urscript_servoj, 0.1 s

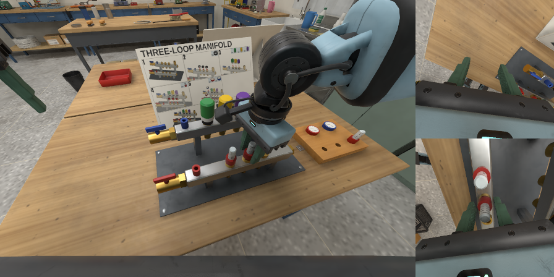R joints 154 31 -111 118 -65 75 144, 414 -106 120, -1 1 -100, 91 42 0, 36. L joints 151 64 -83 113 -63 115 -90, 397 329 262, 0 0 -100, 57 -82 0, 56. Torso joints 358. Base. Head 0 49. Camera 209 0 407, 66 0 -75, 0 -100 0
servoj([2.6861, 0.5345, -1.9424, 2.0562, -1.1359, 1.3004, 2.5059]) # right
rq_move(172) # right
servoj([2.6283, 1.1162, -1.4564, 1.9643, -1.0993, 2.0081, -1.5696]) # left
rq_move(126) # left
set_torso([0.358])
set_base([0.000, 0.000, 0.0000])
set_head([-0.0005, 0.8503])

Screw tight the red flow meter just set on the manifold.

servoj([2.6279, 0.5517, -1.8736, 2.0593, -1.1773, 1.3538, 2.0900]) # right
